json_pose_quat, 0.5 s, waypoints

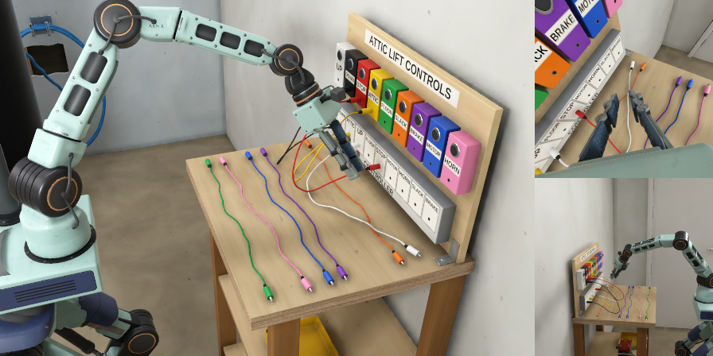R 679 -93 152, 43 -44 -79, -72 -69 -1, 25. Base. Camera 159 -1032 823, 27 79 -55, 95 -32 0
{"arm": {"position": [0.679, -0.093, 0.152], "rotation": [0.125, 0.870, -0.371, 0.300], "gripper": 0.025}, "base": [0.000, 0.000, 0.000]}

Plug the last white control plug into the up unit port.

{"arm": {"position": [0.749, -0.230, 0.054], "rotation": [0.168, 0.809, -0.489, 0.281]}}
